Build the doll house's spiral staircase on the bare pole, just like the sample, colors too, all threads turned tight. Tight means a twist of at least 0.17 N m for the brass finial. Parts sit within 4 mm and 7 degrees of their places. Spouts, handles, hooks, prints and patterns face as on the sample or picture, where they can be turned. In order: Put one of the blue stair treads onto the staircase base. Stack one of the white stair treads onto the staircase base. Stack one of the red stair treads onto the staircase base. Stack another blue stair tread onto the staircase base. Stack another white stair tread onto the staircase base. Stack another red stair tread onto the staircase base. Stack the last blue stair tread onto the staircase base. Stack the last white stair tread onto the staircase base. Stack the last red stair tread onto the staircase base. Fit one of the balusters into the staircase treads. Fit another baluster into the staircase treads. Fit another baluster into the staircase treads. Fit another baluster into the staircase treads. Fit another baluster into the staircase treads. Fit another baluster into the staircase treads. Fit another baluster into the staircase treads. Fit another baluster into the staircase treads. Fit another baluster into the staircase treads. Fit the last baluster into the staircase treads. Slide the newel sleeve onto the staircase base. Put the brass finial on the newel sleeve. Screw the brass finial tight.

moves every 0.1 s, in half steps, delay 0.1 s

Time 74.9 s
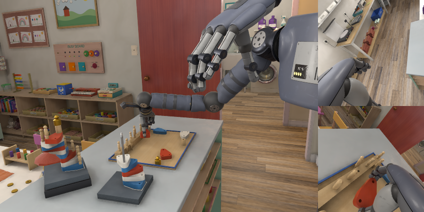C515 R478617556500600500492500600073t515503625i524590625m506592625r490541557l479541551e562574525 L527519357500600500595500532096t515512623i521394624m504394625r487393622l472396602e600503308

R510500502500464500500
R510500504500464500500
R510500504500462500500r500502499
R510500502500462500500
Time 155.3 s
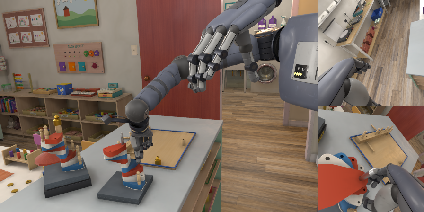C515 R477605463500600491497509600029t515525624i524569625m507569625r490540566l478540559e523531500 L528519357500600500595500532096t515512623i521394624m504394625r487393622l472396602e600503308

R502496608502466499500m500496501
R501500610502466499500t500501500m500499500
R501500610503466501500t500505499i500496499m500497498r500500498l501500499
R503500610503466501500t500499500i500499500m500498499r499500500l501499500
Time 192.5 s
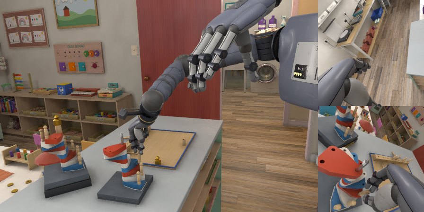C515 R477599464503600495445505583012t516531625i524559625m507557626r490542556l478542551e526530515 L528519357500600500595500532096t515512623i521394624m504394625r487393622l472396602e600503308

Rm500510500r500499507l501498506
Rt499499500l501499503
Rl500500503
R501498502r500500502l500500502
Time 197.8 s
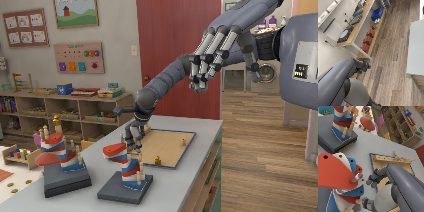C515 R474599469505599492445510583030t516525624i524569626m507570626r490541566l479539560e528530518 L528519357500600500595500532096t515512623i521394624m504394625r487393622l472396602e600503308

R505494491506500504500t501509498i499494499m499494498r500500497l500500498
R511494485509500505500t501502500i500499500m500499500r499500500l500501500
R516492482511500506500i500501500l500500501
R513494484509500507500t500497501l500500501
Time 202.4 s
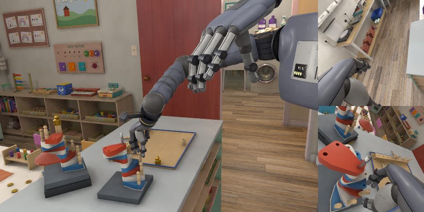C515 R478601464503600497445504583030t516525625i524569626m507570625r490540564l478539557e526531514 L528519357500600500595500532096t515512623i521394624m504394625r487393622l472396602e600502308

R498490501497500499500
R494484507497500497500r500500501
R488484518496500495500
R485490526494500496500
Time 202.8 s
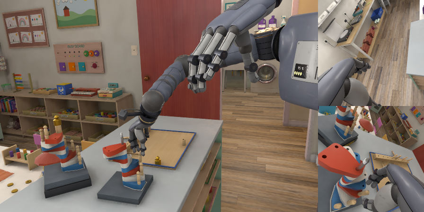C515 R477599464504600495445506583030t515524625i524569626m507570625r490540565l478540559e526531515 L528519357500600500595500532096t515512623i521394624m504394625r487393622l472396602e600502308

R486498523
R491506515
R497510508
R497512503
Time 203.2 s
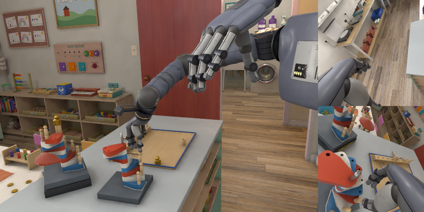C515 R475599469506600493445509583030t515524625i524569626m507570625r490540566l478540559e528530518 L528519357500600500595500532096t515512623i521394624m504394625r487393622l472396602e600502308

R496516502
R496526502
R499534503t502501500
R500542504t502502499
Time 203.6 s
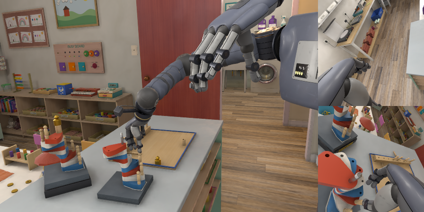C515 R474599469505600491445510583032t514522625i524569626m507570625r490540566l478540559e528530518 L528519357500600500595500532096t515512623i521394624m504394625r487393622l472396602e600502308

R500550506t502503499
R500554506t503503500
R502544506t503504501
R504538505
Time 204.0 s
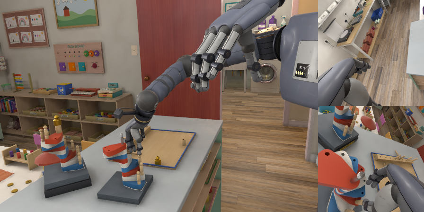C515 R473602469505599490445511583032t513522623i524569626m507570625r490540566l478540559e528532518 L529519357500600500595500532096t515512623i521394624m504394625r487393622l472396602e600502308

R503528503t503505501
R501518502e497500493
R498510501e493494490
R500504500
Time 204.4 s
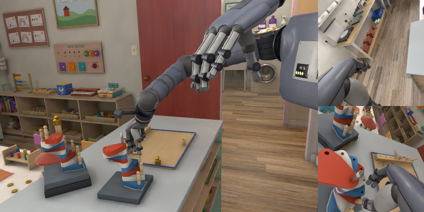C515 R474602469506599490445511583030t515524624i524569626m507570625r490540566l478540559e528531518 L528519357500600500595500532096t515512623i521394624m504394625r487393622l472396602e600503308

R502504499
R502504499
hold
Rt501501500
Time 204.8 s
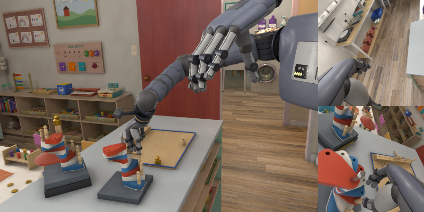C515 R474601469506600492445510583029t516526625i524569626m507570625r490540566l478540559e527531517 L528519357500600500595500532096t515512623i521394624m504394625r487393622l472396602e600503308

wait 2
Rt501500500
R500504500t500499500
R500498500
R501492502
R498482512t499499500
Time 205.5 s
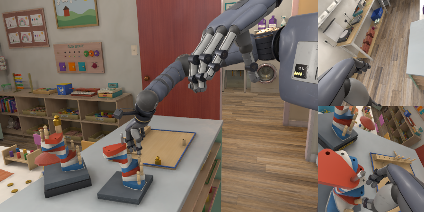C515 R474601469506600492445509583029t516525625i524569626m507570625r490540566l478540559e527530517 L528519357500600500595500532096t515512623i521394624m504394625r487393622l472396602e600503308

R495476528503498501500
R491474556503494501500
R488480579503492501500t500505500i500495500m500495500
R482488597503492501500t500505500
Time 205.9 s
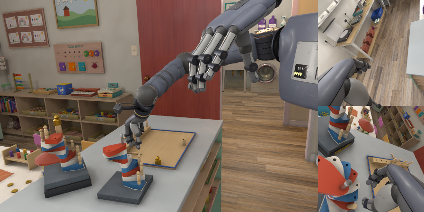C515 R473597475505600494444508582030t515524625i524569626m507570625r490540566l478540559e529528522 L528519357500600500595500532096t515512623i521394624m504394625r487393622l472396602e600503308

R481496604503490503500t500502500i500498500m500499500e536484565
R482500607503490503500t500506499i499497499m499498499r500500499e537480562
R482498607503490503500t500501500i500499500m500499500r499500500
R480498606503490503500i500499500m500498500
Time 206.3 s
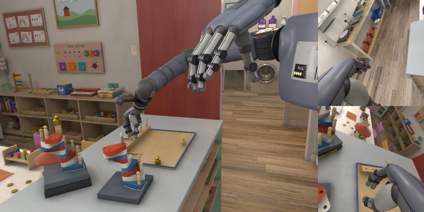C515 R469595497504600496438505578022t515529624i524565625m507566625r490540566l478540559e536524536 L528519357500600500595500532096t515512623i521394624m504394625r487393622l472396602e600503308

R480500606502490504500r500500501
R482500607501490502500
R482504607503490503500
R482518605503490503500e526492526
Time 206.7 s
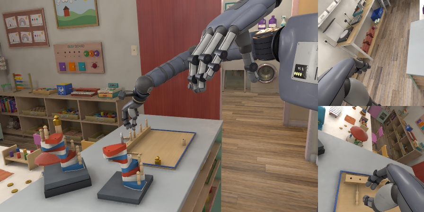C515 R465595520503600498432503573019t515530625i524564626m507564625r490540566l478540559e545522546 L528519357500600500595500532096t515512623i521394624m504394625r487393622l472396602e600503308

R483532598503492503500
R484544589503492503500
R488554579502492504500
R490544559
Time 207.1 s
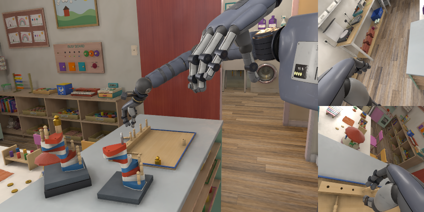C515 R461601541501600501427501568020t515530625i524564626m507564625r490540566l478540559e549522550 L528519357500600500595500532096t515512623i521394624m504394625r487393622l472396602e600503308

R493528535501498502500
R497512512
R501504502
hold
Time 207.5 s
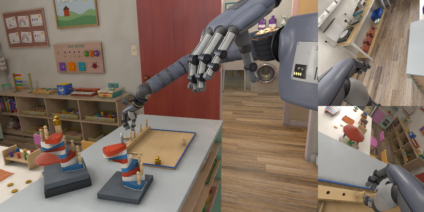C515 R459608550500600501425500566020t515530625i524564626m507564625r490540566l478540559e549525550 L528519357500600500595500532096t515512623i521394624m504394625r487393622l472396602e600503308

hold
R499512503
R496526502
R498534501
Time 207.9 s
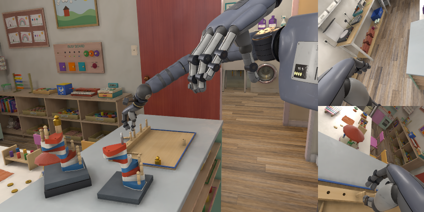C515 R459609550500600501425499567020t515530625i524564626m507564625r490540566l478540559e549525550 L528519357500600500595500532096t515512623i521394624m504394625r487393622l472396602e600503308

R500534500t500505500i500495500m500496500
R502526499m500495500
R502518499t500506500i500494500m500495500
R500508500t500505500i500494500m500495500
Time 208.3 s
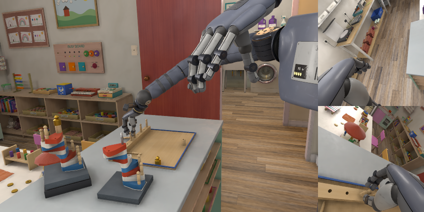C515 R459616551500600501425499567011t515534625i524560626m507560625r490540566l478540559e547529547 L528519357500600500595500532096t515512623i521394624m504394625r487393622l472396602e600503308

R500502500t499505500i500494500m500495500
R500500500i500494500m500495500
Rt500502499i499498499m500499500
R500498500t501508497i499497498m500498498r500500499
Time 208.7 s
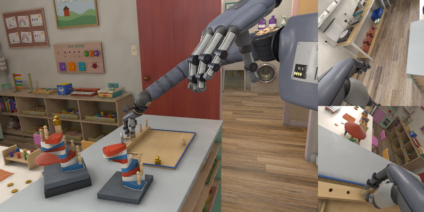C515 R459617550500600501425499567005t515536625i524555626m507556626r490540566l478540559e547529547 L528519357500600500595500532096t515512623i521394624m504394625r487393622l472396602e600503308

R500490500t502513496i499495498m499496498r500500497l501500498
R500478500t502515495i499493498m499494497
R499456498i498493497r500500497l501500497
R501434493i498492497r500500497
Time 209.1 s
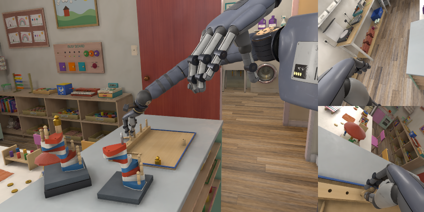C515 R459615551500600501426499567002t515538624i525555626m506556625r490540564l479540558e548528548 L527519357500600500595500532096t515512623i521394624m504394625r487393622l472396602e600503308

R506422478500502500500r500500497l500500498e515464520
R509420459500504500500r500500497l500500498e511466515
R511434434502506499500e499478503
R514454416503508501500r500500497l500501498
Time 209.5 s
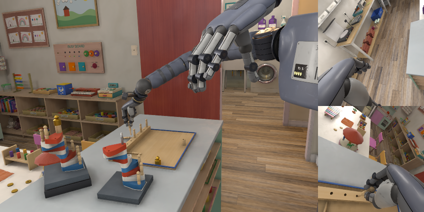C515 R460599546500600501426499568001t515539624i525555626m506556625r490540561l479540555e550522552 L528519357500600500595500532096t515512623i521394624m504394625r487393622l472396602e600503308

R515476402501508502500
R518492399501508502500r500501498l500501498
R519500396503508501500
R519502396503510501500e458512457
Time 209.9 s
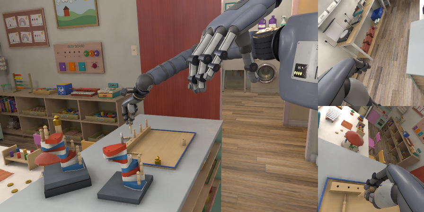C515 R464593524498600503431497572001t515539624i525555626m506556625r490540558l478541553e545522547 L528519357500600500595500532096t515512623i521394624m504394625r487393622l472396602e600502308

R517502397503510501500r499501499l500501499e456508451
R517500397503510501500
R519500396502510499500
R520502398502508499500r500501499l500500499
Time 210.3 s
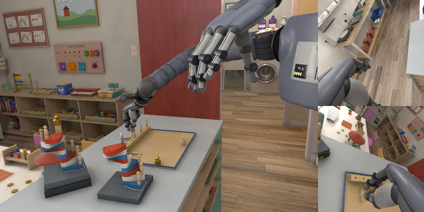C515 R467593504497600505436494577001t515539624i525555626m506556625r490541557l478542552e538524539 L528519357500600500595500532096t515512623i521394624m504394625r487393622l472396602e600503308

R517502397501508502500e461514434
R518500399501510502500e460510426
R517500406503510501500
R513500418503506501500
